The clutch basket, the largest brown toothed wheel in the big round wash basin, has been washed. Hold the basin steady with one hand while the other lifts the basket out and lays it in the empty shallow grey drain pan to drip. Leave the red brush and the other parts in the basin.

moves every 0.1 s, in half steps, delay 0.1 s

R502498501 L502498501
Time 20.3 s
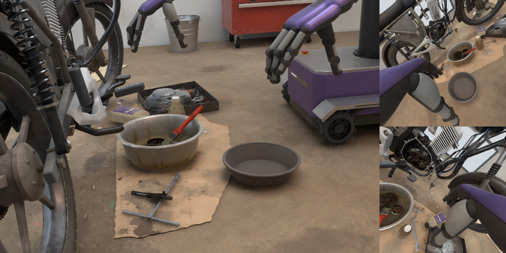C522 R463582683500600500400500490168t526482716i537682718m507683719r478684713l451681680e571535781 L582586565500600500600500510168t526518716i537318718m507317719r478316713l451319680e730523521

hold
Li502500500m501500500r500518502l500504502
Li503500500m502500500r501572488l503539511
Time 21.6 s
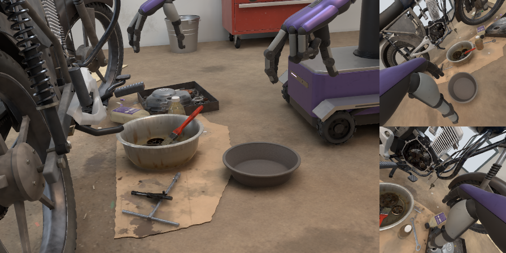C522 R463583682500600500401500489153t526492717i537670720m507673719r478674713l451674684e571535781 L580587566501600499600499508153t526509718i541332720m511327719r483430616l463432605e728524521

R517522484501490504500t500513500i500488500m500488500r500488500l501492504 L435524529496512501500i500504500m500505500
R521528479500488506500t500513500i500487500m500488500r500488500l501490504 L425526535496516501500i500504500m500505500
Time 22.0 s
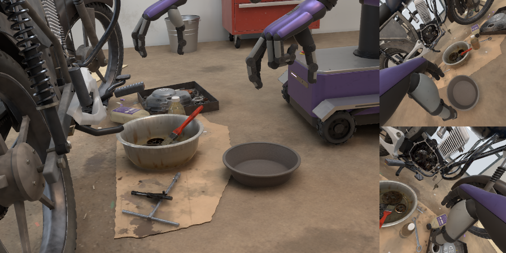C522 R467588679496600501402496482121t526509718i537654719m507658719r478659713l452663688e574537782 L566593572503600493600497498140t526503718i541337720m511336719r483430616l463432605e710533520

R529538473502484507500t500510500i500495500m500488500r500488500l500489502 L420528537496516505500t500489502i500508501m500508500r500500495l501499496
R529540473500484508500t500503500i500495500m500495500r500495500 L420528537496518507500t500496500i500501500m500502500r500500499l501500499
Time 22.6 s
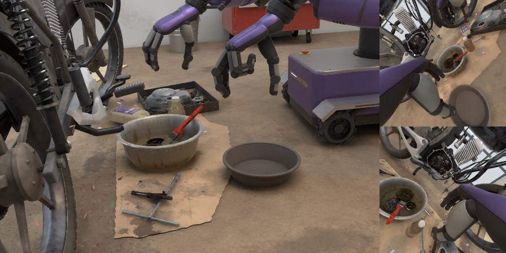C522 R475601670486599501408488464098t526520718i537643719m507645719r478644713l452648691e581542786 L541603582501599484598496480129t526495718i541340719m511339719r483430614l463431603e680544526

R528542475496484505500t500511499i500493499m500495499 L421530535497516510500
R526540474498482508500t500495500i500502500m500499500 L421530535497518510500
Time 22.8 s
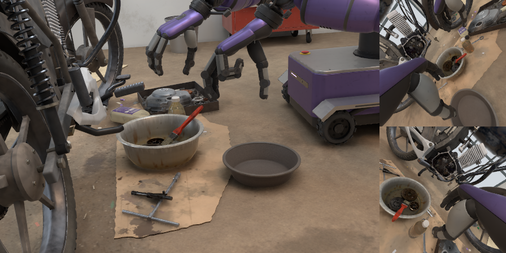C522 R478606667484599500410485458090t527526718i537640719m507643719r478644713l452647691e583544787 L532607586499598482597496475134t526498718i542338719m511337719r483430616l463431604e672547529

R527540472498482508500 L422530533497518510500
R529542473496484507500 L422532533498516508500
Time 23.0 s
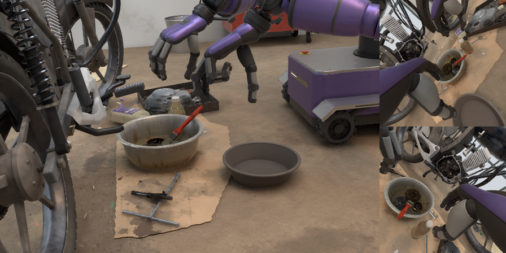C522 R480610664481598499414482452088t526526717i537640719m507641719r478644713l452647691e585545788 L523611589497598479595496468134t526498718i542338719m511337719r483430616l463431604e664548532

R526542474496484507500 L422532531498516508500
R526542474496484507500 L423532534499518510500
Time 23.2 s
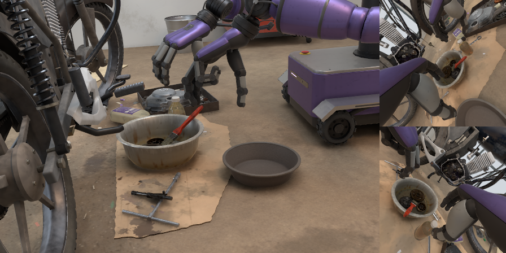C522 R483615661478598497417480447094t526522718i537642719m507642719r478644713l452647691e587546788 L515614592496597477593495463134t526498718i542338719m511337719r483430616l463431604e656549535

R526542476496486507500e511506499 L424534532499518512500
R528544477496486507500 L424538532499516512500
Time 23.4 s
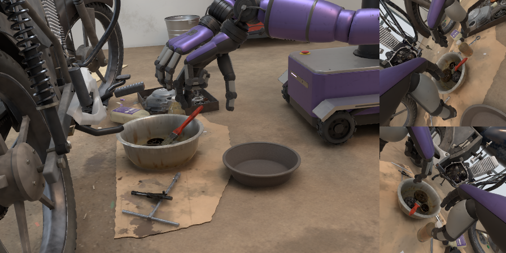C522 R485619658476597495421477443094t526522718i537642719m507642719r478644713l452647691e589548789 L506618596493597476590496457134t526498718i542338719m511337719r483430616l463431604e648549538

R521540479496486507500 L426540531499516512500
R518538480496486505500 L428542531499516512500
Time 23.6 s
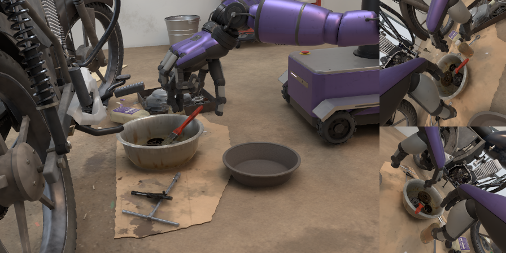C522 R488624655474596492425475439094t526522718i537642719m507642719r478644713l452647691e590548789 L498623599490596474587496451134t526498718i542338719m511337719r483430616l463431604e641549541

R511532482496488505500 L434542527499516512500
R506526485497492503500 L443540523500514513500
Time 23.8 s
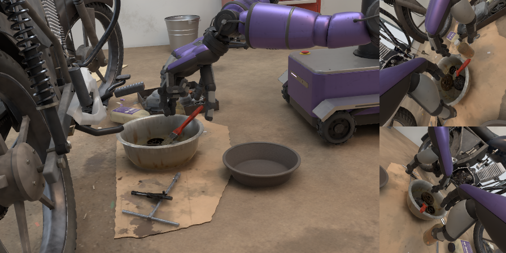C522 R489628653472595490429473435094t526522718i537642719m507642719r478644713l452647691e591549789 L490628602487595473584496446134t526498718i542338719m511337719r483430616l463431604e635549545

R503518488498494501500 L458532517503510511500
R502510492498496501500 L472522511504508509500
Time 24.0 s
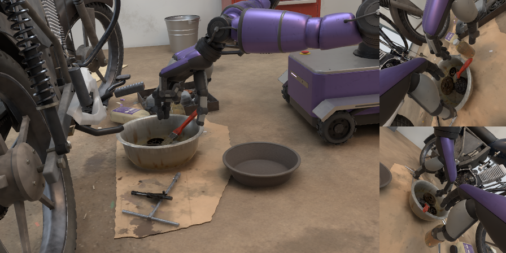C522 R490631651471595489431471433094t526522718i537642719m507642719r478644713l452647691e592549788 L484632604484595473582497442134t526498718i542338719m511337719r483430616l463431604e629548548

L486510504
hold
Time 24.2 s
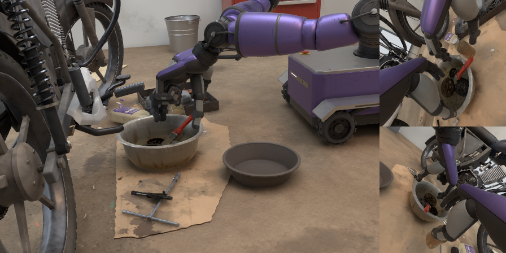C522 R490632650471595488433470432094t526522718i537642719m507642719r478644713l452647691e592549788 L481634604482595473580499440134t526498718i542338719m511337719r483430616l463431604e627548549

R500498500
hold
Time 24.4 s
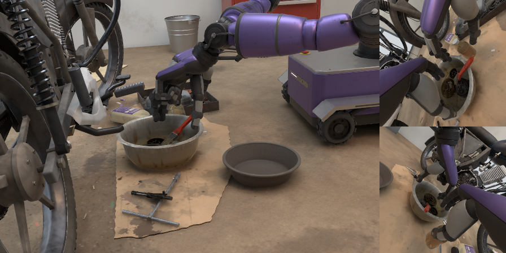C522 R490632650470595488432470433094t526522718i537642719m507642719r478644713l452647691e592550788 L481634605481595474580500440134t526498718i542338719m511337719r483430616l463431604e627548549

L500498500
hold
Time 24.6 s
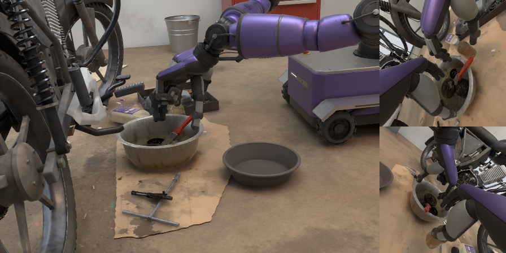C522 R490632650471595488432470433094t526522718i537642719m507642719r478644713l452647691e592550788 L480634605480595475580501440134t526498718i542338719m511337719r483430616l463431604e628548549

hold
R502496501 L501496502
hold
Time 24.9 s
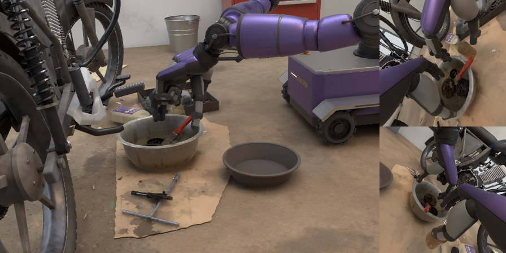C522 R490632650471595488432470433094t526522718i537642719m507642719r478644713l452647691e592550788 L480634605480595475580501440134t526498718i542338719m511337719r483430616l463431604e628548549

hold
hold
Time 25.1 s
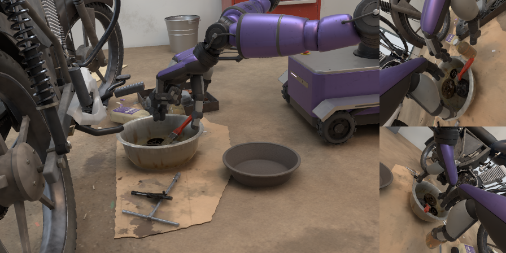C522 R490632650471595488432470433094t526522718i537642719m507642719r478644713l452647691e592550788 L480634605480595475580501440134t526498718i542338719m511337719r483430616l463431604e628548549

Rt500501500i500499500m500499500r500499500l500499500 L500498500
R502500499500498500500t500509500i500491500m500491500r500491500l500490500 L496500501500502500500
R505502497499494502500t500512500i500488500m500488500r500488500l500488500 L487506500499504502500
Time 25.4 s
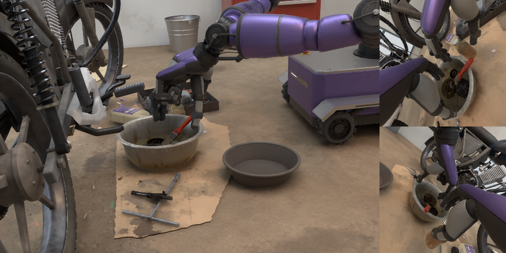C522 R490632650471595488432470433093t526522718i537642719m507642719r478643713l452646691e592550788 L480634605480595475580501440134t526498718i542338719m511337719r483430616l463431604e628548549

R502514494499490504500t500511500i500488500m500488500r500488500l500488500 L477514502501506502500
R495524488496488505500t500510500i500488500m500488500r500488500l500488500 L468522503501508502500
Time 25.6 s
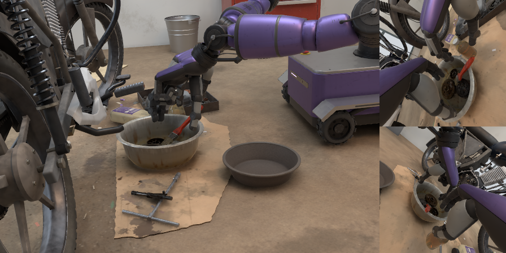C522 R490632650470595487435470431075t527531718i537632719m507632719r478634713l452636691e592549789 L478635605479595475579501439134t526498718i542338719m511337719r483430616l463431604e627548549

R483538478496488505500t500509500i500489500m500489500r500489500l500495500 L460534503503512503500
R477548472497488503500t500509500i500495500m500495500r500495500l500495500 L454542501505514506500
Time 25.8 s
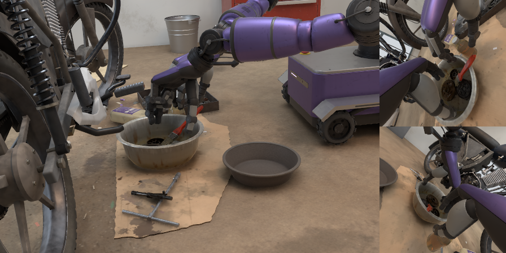C522 R489636648469594485439468428063t527536718i537625720m507625719r478627713l452629691e591549788 L474639606478595476577501436134t526498718i542338719m511337719r483430616l463431604e624547550

R476548474497492503500t500501500i500498500r500496500l500496500 L452550499507514506500
R481540486t500510498i500493499m500496499r500493500l500491500 L455550497507512506500
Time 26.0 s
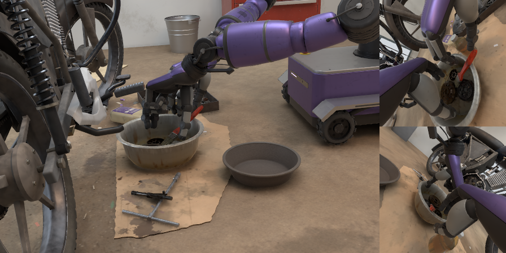C522 R486642645469594483442467425054t527542718i537622719m507621719r478623713l452628691e588547784 L469644606476595478573503432134t526498718i542338719m511337719r483430616l463431604e618544551

R492526491498500501500t499504500i500495500m500495500r500495500l500495500 L455544489506512500500e429474542
R496516499i500495500m500495500r500495500l500495500 L456538485506514493500e417468557
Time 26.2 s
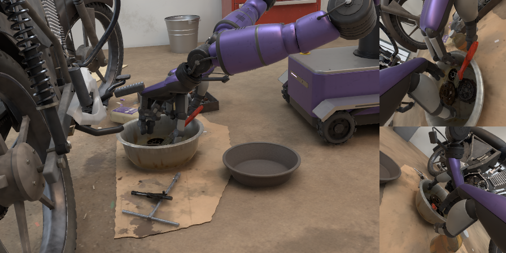C522 R485646643469593482443467425048t527545717i537618719m507620719r478618713l452622691e587547780 L464650606475595481570504428134t526498718i542338719m511337719r483430616l463431604e612542553

R500506500t500501501i500497501m500496501r500495500l500495500 L463528485505512489500e413462564
Rt500503500i500495500m500495500r500495500 L472522490505508491500e420464568
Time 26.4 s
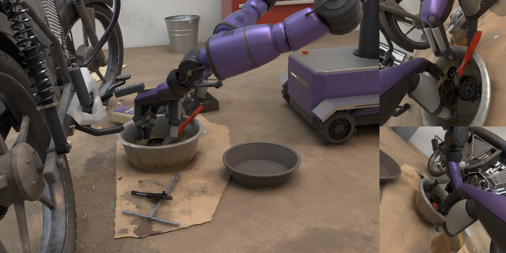C522 R484648643469593482443466425044t526546718i537616719m507617719r478616713l452620691e587547778 L460655604478596484565502424134t526498718i542338719m511337719r483430616l463431604e604538558

Rt500505500i500494500m500495500r500495500l500495500 L485518494502504494500e438472561
Rt500505500i500494500m500494500r500499500l500495500 L495516496501502498500e454478551
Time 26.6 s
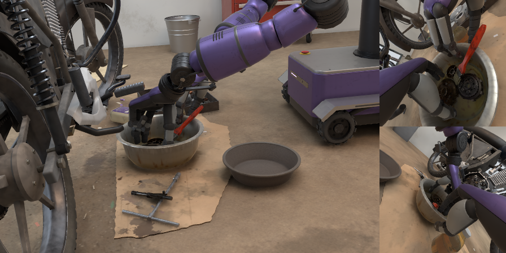C522 R485648643468593482443466425039t526548718i536613720m507614719r478613713l452616691e588548778 L457658604482597487563501422134t526498718i542338719m511337719r483430616l463431604e596534563

R500498500500500500500t500504500i500495500m500495500l500495500 L499514498500500500500e466486546
Rt500505500i500494500m500495500r500501500l500495500 L499514498t500497500i500505500m500504500
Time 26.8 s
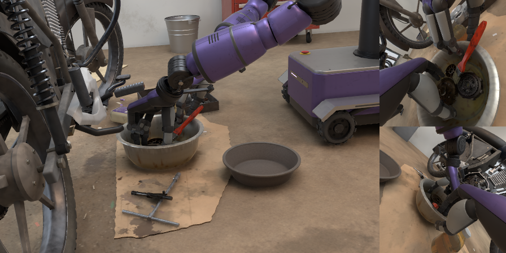C522 R485648643468593482443466425032t526551718i536609720m507610720r478613713l452613691e588548778 L456660603483598487562501422134t526498718i542338719m511337719r483430616l463431604e592532567

Rt500505500i500494500m500495500l500495500 L504512499498500499500t500489500i500513500m500512500
Rt500505500i500494500m500495500l500495500 L504508499t500489500i500513500m500512500
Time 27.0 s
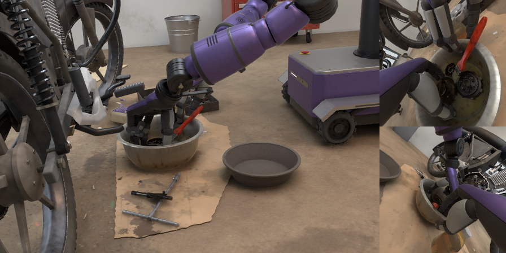C522 R484648643468593481443466425026t526554718i536605720m507607719r478613713l452610691e588548778 L456662603483598487562501422131t527497718i542341719m511339719r483430616l463431604e590531569

Rt500505500i500494500m500495500l500495500 Lt500489500i500503500m501500500
Rt500505500i500494500m500494500l500495500 Lt500501500i499501500m501500500
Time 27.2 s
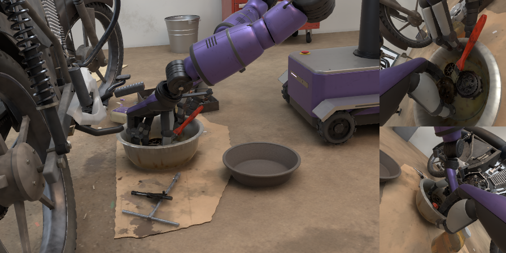C522 R484648643468593481443466425020t527557718i536602720m507604720r478613713l452607691e588548778 L456663603484598487562500422117t527491718i542349719m511345719r483430616l463431604e589531571

Rt500505500i500494500m500499500l500495500 Lt500488500i499507500m500506499r500499497l501500498
Rt500505500i500493499l500495500 Lt501475499i499515500m499516498r500500495l501499495
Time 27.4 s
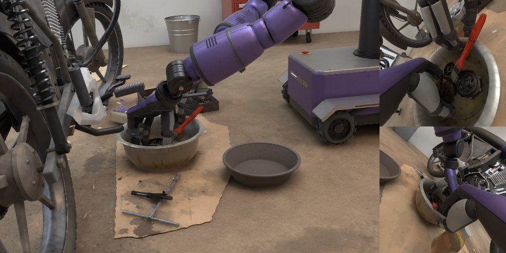C522 R484648643468593481443466425014t527560718i536598720m507602720r478613713l451604691e588548778 L456663603484598487562500422118t526490718i542348719m511343719r483430616l463431604e589531571

R501500502t499505500i500494500m500501499l500495500 Lt502463498i499519500m499520498r500500495
Rt499505500i500499499l501495500 L504492499r499500495l501499496
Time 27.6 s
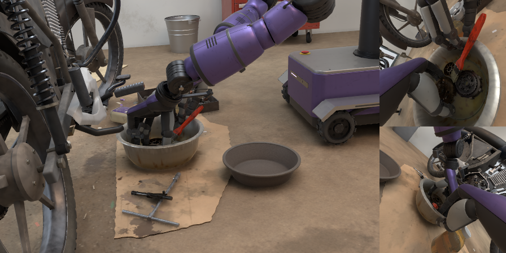C522 R484648643468593481443466425010t527563718i537596720m507603720r478613713l451600691e588548778 L456664603484598487562500422114t526488718i542350719m510345719r483430612l463431601e589531571

Rt500505498i500495498m500497499r500499499 Lt502462497i498519499m500521498r499500495l501499496
Rt502517494i499488495m500493498r500497499 Lr500499495l501499496
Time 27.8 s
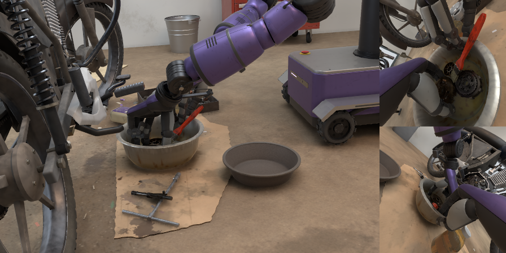C522 R484648643468593481443466425009t526565718i537596720m507604720r478613713l452597691e588548778 L456664603484598486562500422113t527488718i542351719m510346719r483430609l463430599e589531571

Rt503528489i499480493m500489496r500495499l500499500 Lr500499495l500499496
Rt504532487i498478491m500489495r500496499 Lr500499495l500499496
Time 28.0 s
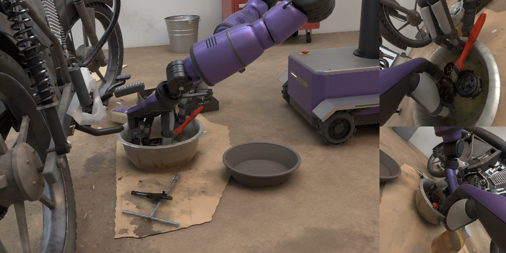C522 R484648643468593481443466425006t527567717i537595720m507602719r478613713l452596691e588548778 L456664603484598486562500422113t527488718i542352719m510346719r483430606l463429596e589531571

Rr500496499
Rr500496499 Lr499499496l500499496
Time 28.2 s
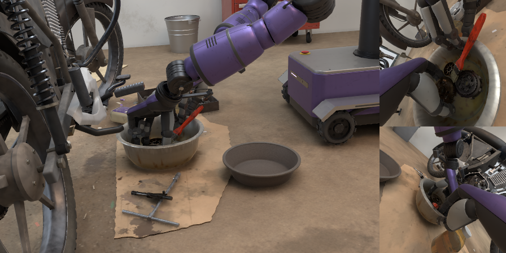C522 R484648643468593481443465425004t527568716i537594720m507601719r478612713l452596691e588548778 L456664603484598486562500422113t527488718i542352719m510346719r483429603l462429593e589531571

Rt504530488m501490496
Lr500498497l500499497
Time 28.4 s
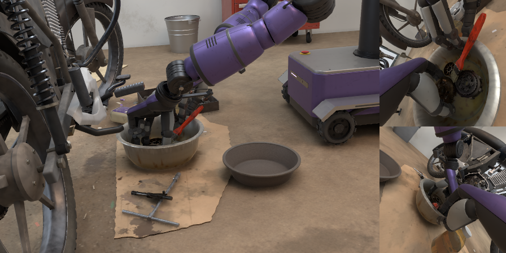C522 R484648643468593480444464425004t527568716i536594720m507601719r478611712l452596691e589548778 L456664603484598486562500422113t527488718i542352719m510346719r483429601l462428591e589531571

L504490499
L504482499r500497499l500499499
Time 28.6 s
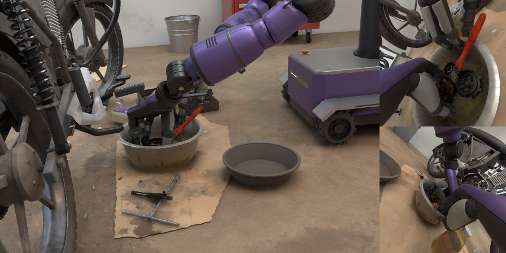C522 R484648643467592480444464425004t527568716i536594720m507601719r478611712l452596691e589548778 L456664603484598486562500422113t527488718i542352719m510346719r483428599l462427590e589531571

L502474499499498504500
L502464499498496508500r499497499
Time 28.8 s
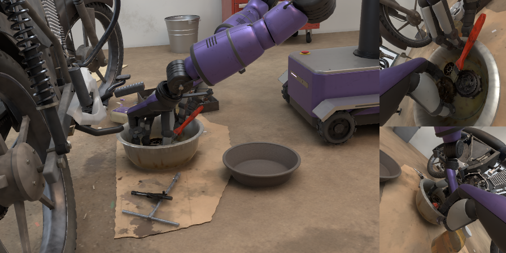C522 R484648643467592480444464425004t527568716i536594720m507601719r478611712l452596691e589549778 L456663603483598486562499422113t527489718i542352719m510346719r483426599l461427589e589531571

L502458499495496509500
L505460497490494512500
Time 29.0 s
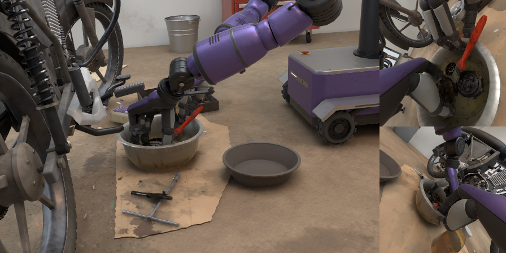C522 R484648643467592480444464425004t527568716i536594720m507601719r478611712l452596691e589549778 L456660602481597484564500423113t527489718i542352719m510346719r483425598l461427589e593532566

L506458500489494518500
L512462501486494519500e538520478
